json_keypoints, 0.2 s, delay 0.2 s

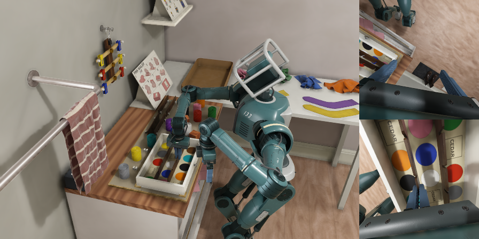R 438 -15 87, 0 0 -100, 93 -36 0, 4. L 351 327 291, -1 -1 -100, 0 100 -1, 110. Base. Camera 561 1368 1210, -8 -84 -54, -100 9 0
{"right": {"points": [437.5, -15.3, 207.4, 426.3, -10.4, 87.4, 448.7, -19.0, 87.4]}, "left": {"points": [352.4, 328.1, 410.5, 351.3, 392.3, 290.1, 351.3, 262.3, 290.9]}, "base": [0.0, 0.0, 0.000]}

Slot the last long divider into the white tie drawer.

{"right": {"points": [437.2, -15.0, 178.4, 427.8, -11.0, 58.4, 446.5, -18.2, 58.4]}}
